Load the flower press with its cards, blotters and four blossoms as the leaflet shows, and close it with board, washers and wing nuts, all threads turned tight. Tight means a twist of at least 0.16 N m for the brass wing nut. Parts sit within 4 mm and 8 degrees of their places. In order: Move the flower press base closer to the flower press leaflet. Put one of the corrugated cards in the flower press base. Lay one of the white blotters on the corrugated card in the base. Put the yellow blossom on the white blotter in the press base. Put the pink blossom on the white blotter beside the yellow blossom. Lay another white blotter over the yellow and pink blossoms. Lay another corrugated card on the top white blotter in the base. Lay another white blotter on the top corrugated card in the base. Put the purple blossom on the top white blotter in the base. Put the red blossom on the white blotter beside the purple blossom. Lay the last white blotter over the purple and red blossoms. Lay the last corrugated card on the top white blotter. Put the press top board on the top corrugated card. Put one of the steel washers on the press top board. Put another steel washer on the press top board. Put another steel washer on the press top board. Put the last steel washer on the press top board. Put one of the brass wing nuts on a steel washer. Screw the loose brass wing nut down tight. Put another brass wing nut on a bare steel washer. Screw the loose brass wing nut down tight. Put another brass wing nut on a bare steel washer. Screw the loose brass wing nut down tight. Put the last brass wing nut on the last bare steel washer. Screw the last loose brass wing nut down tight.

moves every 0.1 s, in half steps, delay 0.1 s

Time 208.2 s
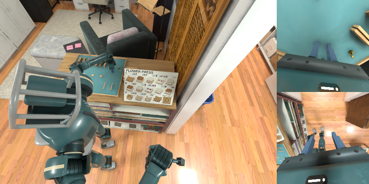C559 R523680267500600500514500401058e479636206 L441772479500600500475500597023e384709430

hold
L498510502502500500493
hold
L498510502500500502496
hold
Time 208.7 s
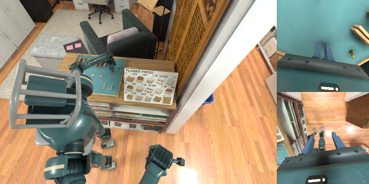C559 R523680267500600500514500401058e479636206 L441772479501600500475500597008e385709430

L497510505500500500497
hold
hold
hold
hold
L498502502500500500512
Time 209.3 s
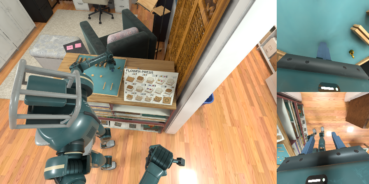C559 R523680267500600500514500401058e479636206 L441772479500600500475500597000e385709431

L500492500500500500521
L502472500
L500456500500500500519
L498458500
L498466500502500500500
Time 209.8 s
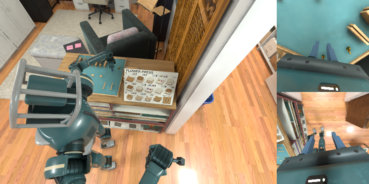C559 R523680267500600500514500401058e479636206 L441764479500600499475501597027e384707431

L498482500e493488503
Le496492503
hold
hold
L524496499498512500500
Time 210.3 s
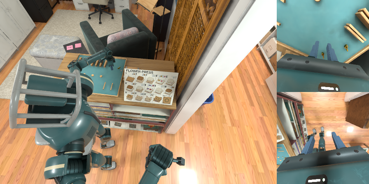C559 R523680267500600500514500401058e479636206 L441762479500600500475500597027e383705431

L553492500498526498500
L578488504498536498500
L591488505498540500500
L574500506502536502500
L548516505504528501500
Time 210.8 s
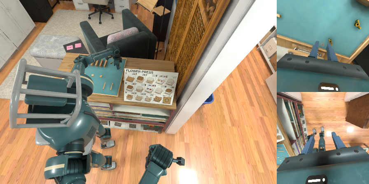C559 R523680267500600500514500401058e479636206 L460760480500600499506501600027e397699440

L525514501502514500500
hold
hold
hold
L498522500
L498542502
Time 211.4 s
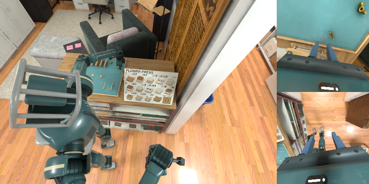C559 R523680267500600500514500401058e479636206 L463762481500600500513500599027e400699441

L498546502500500498500
L500540500
L500528500
L500516500
L498512500
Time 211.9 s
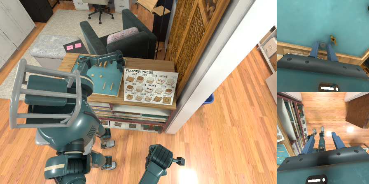C559 R523680267500600500514500401058e479636206 L463772481501600500513500599027e402702440

L498512500500500500493
hold
hold
L498512502502500500493
hold
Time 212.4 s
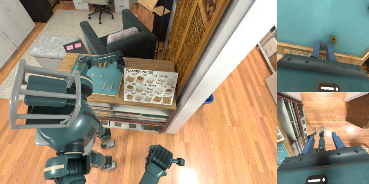C559 R523680267500600500514500401058e479636206 L463772480501600500513500599017e401702440

L498512502500500500494
hold
L498512502500500500494
hold
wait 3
L498486500
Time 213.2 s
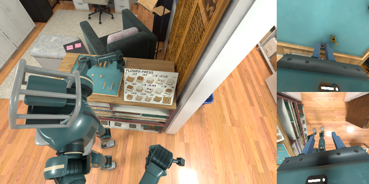C559 R523680267500600500514500401058e479636206 L463772481500600500513500599016e402702440

L499462496
L499446484
L494448469
L490460457
L486474448498502500500
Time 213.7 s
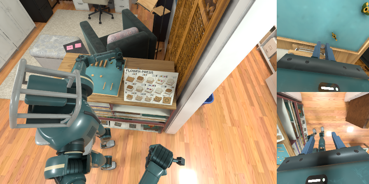C559 R523680267500600500514500401058e479636206 L462761476501600501513499599016e395699439

L487480443
L487484441
L487490439
L485492440
L485494440
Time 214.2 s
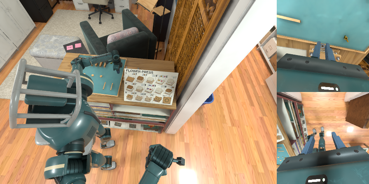C559 R523680267500600500514500401058e479636206 L458756460501600500514500599016e386703434

L487496439
L487498439
L487500439e477506484
L486500437500500500500
L486502437
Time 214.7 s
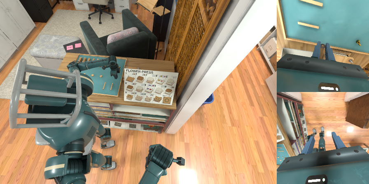C559 R523680267500600500514500401058e479636206 L454755443501600500514500599016e379706429

L487504439
L487506439
L487508439
L487510439
L487512439
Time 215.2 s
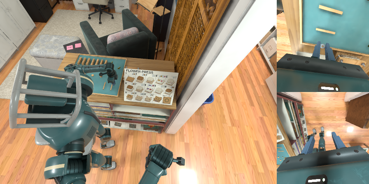C559 R523680267500600500514500401058e479636206 L450757424501600500514500599016e375709424

L487514441
L487520443
L488526445
L489536455
L492542469500500500508
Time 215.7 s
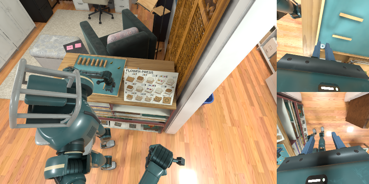C559 R523680267500600500514500401058e479636206 L447762410501600500514500599016e372711420

L497538482
L499528494500500500509
L500520500
L500516502
hold
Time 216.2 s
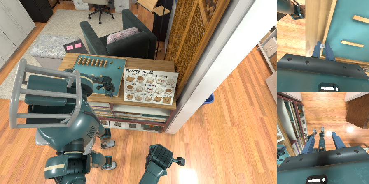C559 R523680267500600500514500401058e479636206 L446770406501600500514500599016e372713419

L500504500
hold
hold
L498502500500500500504
L498496500
L498472502500502500500
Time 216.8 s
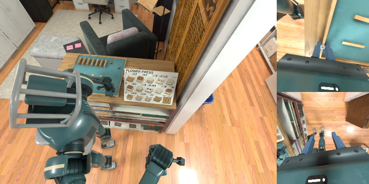C559 R523680267500600500514500401058e479636206 L446771407501600500514500599016e371713419

L502446512500504500500
L512442541500514500500
L522450571500524500500
L527462591500528502500
L529470598500530502500
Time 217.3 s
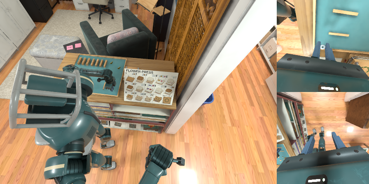C559 R523680267500600500514500401058e479636206 L450757421501600500530500596016e375706426

L529470600500530500500
L531470600500530500500
L533470600502532500500
L537472597502532500500
L553476586500530500500
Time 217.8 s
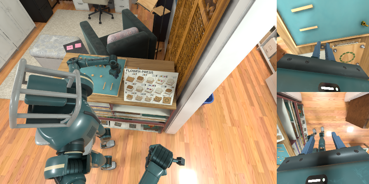C559 R523680267500600500514500401058e479636206 L459749449500600499557500582016e385698436

L570482570500530500500
L573490543502524500500
L570496517502518500500
L568500505500514498500
L566500504500512498500e599358516
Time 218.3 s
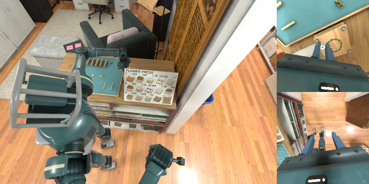C559 R523680267500600500514500401058e479636206 L478746460500600499573501569016e406674447

L565502500500510500500
L568510491500510500500
L571508491500510498500
L572506493500510498500
L552504494500508500500
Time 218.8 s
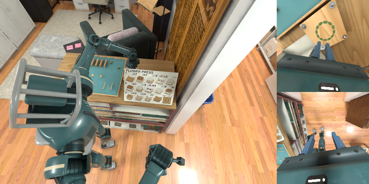C559 R523680267500600500514500401058e479636206 L499747459500600500580500560016e434655444

L522502496
hold
hold
hold
hold
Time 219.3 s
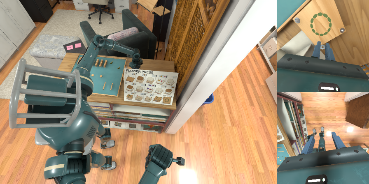C559 R523680267500600500514500401058e479636206 L500747459500600500580500560016e437655443

L519486523504496499500
L539470544508492500500
L554462547505494503500
L555464532497500505500e575500467
L528490489491518504500e548494477
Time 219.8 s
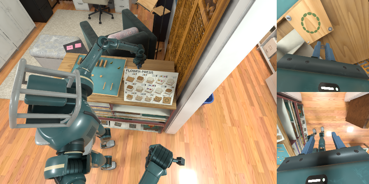C559 R523680267500600500514500401058e479636206 L511740468498600502578501563016e449655438

L496520448488536500500e498492498
L469538431493544497500
L459544432499542496500
L465540444503532495500
L472532459504524497500
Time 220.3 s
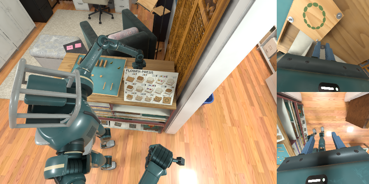C559 R523680267500600500514500401058e479636206 L504749452499600499595501531016e444652440

L484516479502514500500
L495504493500504500500
L500500500
hold
L500502502
L497512505
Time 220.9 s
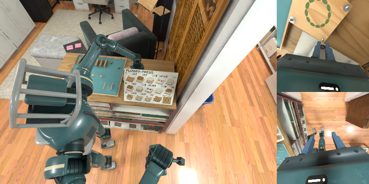C559 R523680267500600500514500401058e479636206 L502751449500600500597500526016e442652440

L496522509
L496524511
L498520509
L498514502
L500512500
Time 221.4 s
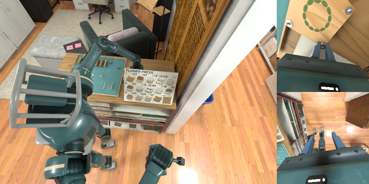C559 R523680267500600500514500401058e479636206 L501757451500600500597500526016e444655441

L500510500
L500510500
hold
L500502500
hold
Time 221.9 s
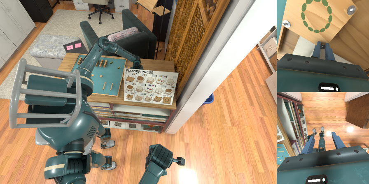C559 R523680267500600500514500401058e479636206 L502759451500600500597500526016e444656441

hold
L500504500
L500506500500500500510
L500504500500500500509
hold
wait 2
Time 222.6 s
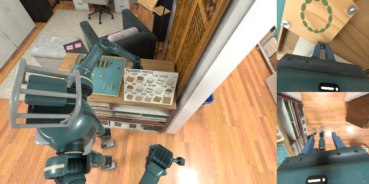C559 R523680267500600500514500401058e479636206 L501759451500600500597500526016e445657440

hold
hold
hold
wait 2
L500468500
L498436502500496498500
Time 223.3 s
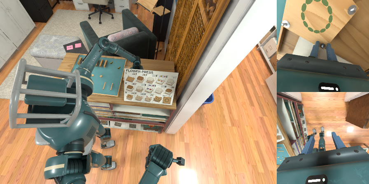C559 R523680267500600500514500401058e479636206 L501759451500600500597500526025e443655441

L493424507502480498500
L484428513504464497500e460462504
L475434521505452495500
L469442528505446495500
L460452536503444495500
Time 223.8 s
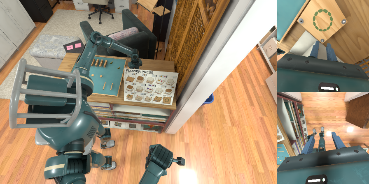C559 R523680267500600500514500401058e479636206 L497739455504600503584495553025e429646443

L455460541501444496500e442490505
L449472544501444496500e445492502
L446482547502442498500e449494501
L442492548500444498500e457492498
L440504550499444496497e467488496
